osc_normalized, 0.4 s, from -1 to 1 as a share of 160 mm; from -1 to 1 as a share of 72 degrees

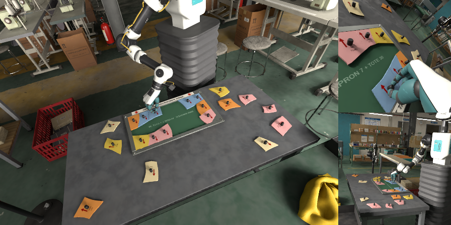R 174 -481 33, -1 -1 -100, -4 -100 1, 1, tips 15 35 125, 16 58 126, 7 44 65, -10 41 58, -22 40 54. Base. Camera 819 -797 737, -58 37 -72, 64 76 -13

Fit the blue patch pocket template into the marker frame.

[-0.004, 0.001, 0.016, 0.000, 0.000, 0.000, 0.80, -0.009, -0.105, 0.013, -0.013, 0.108, 0.017, 0.000, 0.000, 0.007, 0.000, 0.000, 0.007, 0.000, 0.000, 0.000, 0.000, 0.000, 0.000]
